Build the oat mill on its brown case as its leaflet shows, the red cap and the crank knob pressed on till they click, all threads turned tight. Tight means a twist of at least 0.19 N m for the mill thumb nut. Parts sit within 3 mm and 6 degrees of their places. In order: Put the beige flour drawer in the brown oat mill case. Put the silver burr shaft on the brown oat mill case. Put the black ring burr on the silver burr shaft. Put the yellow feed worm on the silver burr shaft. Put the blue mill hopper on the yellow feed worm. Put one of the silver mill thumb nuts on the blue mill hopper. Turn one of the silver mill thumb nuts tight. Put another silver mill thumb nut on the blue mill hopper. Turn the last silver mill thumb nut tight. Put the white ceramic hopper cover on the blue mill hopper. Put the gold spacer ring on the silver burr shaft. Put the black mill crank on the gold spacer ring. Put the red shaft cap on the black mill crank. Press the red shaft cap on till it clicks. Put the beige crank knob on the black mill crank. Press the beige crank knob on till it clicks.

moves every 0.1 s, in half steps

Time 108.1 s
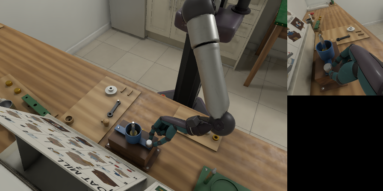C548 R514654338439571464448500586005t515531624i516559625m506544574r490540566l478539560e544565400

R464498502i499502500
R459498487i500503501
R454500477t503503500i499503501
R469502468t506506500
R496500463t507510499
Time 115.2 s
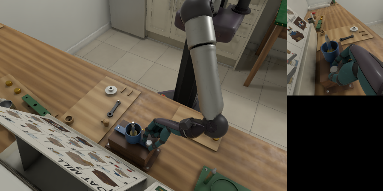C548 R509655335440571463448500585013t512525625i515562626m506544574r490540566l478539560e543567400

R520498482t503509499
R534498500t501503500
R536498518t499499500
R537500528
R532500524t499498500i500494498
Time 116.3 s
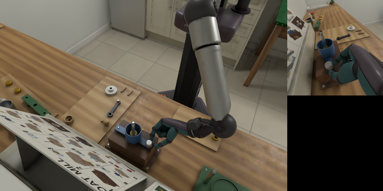C548 R515655336439571464448500586006t515531624i515562625m506544574r490540566l478539560e546567399

Ri500505500
Ri500505500
Ri500505500
R496500504496492504500t500499500i499503500
R491500505491476509500i499501501
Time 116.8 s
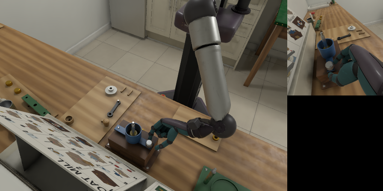C548 R515655335440570462447500585015t515526624i515568625m506544574r490540566l478539560e546567399

R485502508482456516500
R477502510475438523500
R477504511473434525500
R479506510477440522500
R487504509484458514500t500505500
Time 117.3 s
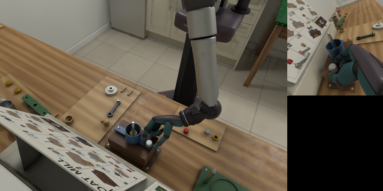C548 R511655335452553430418501557016t515526624i515569626m506544574r490540566l478539560e544557402

hold
hold
Ri501495499
Rt501514496i502484496m500500498r500500498l501500498
R498498504500500500500t503527489i505472489m500500497r500500497l501500497
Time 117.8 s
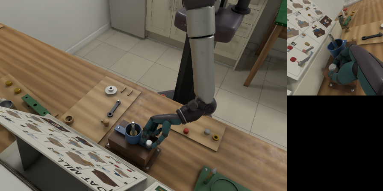C548 R511655335455550426414500552009t515530624i516565625m506544573r490540565l479539559e543556402

Rt504537482i506465483m500500497
Rm501500497r500500497l501500497
R498494502500508502500t504534484m501500497r500500497
R502496502500526502500m500500497l500500498
R504498500500542502500m500500497r500500497l500500498
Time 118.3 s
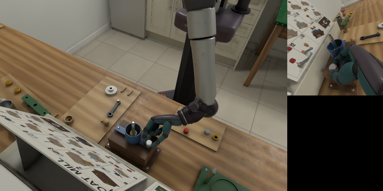C548 R511655335450550429418500557008t515531624i516564625m506544568r491540561l479539555e544557401

R506498499500552500500
R506498497500556500500t506535483m500500497r500501497l500501498
R504498496500556500500
R504498496500556500500m500500497r499501498l500501498
R504498496500556500500
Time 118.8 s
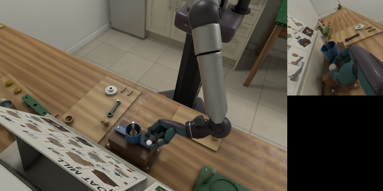C548 R511655335427550453446500584007t515531624i516564625m507544564r490541557l479540552e549570398

R504498498500546500500
R502498500m500501499r500501499l500501499
R500498502500512500500
R500498504
hold
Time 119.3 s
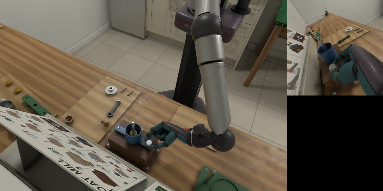C548 R511655335420550466461499592008t515531624i516564625m507545563r490542556l478541551e554579396

hold
Rt502519494i502482494r500501500
Rt499500500i500499500r500499500
Rt500498500i500502500r500499500
Rt500497500i500503500r500499500
Rr500501500
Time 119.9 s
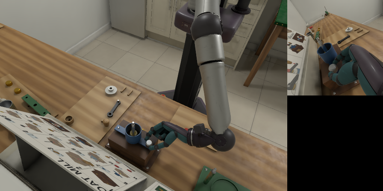C548 R511655335420550466461499592013t515527624i516567625m507545563r490541556l478541551e554579396

Ri500502500
R498498504498490500500i500498500
R497498506498470500500
R493496509500446500500t500498500i500499500m500499504r500498502l500499501
R491496513500422500500
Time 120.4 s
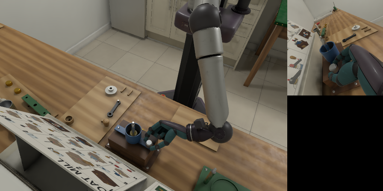C548 R511655335428549452444500583014t515526624i516567625m507544565r490541557l478541551e551573397

R490498515500414500500r500499502l500499501
R492500515500424498500l500500501
R496502514502444498500t500505500i499497500m500500508r500500508l501499508
R499500510502468498500
Ri500497500
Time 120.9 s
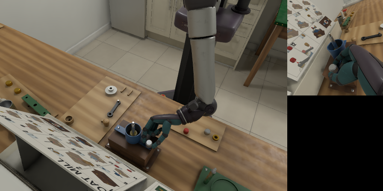C548 R511655336455550426414500552011t515528624i515566625m507543573r490540565l479539559e544557401

Rt501505499i501495499
Rt501519494i503481494m500500498r500500498l500500498
Rt503532487i505469486m500500497r500500497
R500498502500508500500t504536483i507465482m500500497l501500497
R502498500498524500500t504537483i507464482m500500497r500500497l501501497
R504498498498540500500t504535485i505467484m500500497r500500497
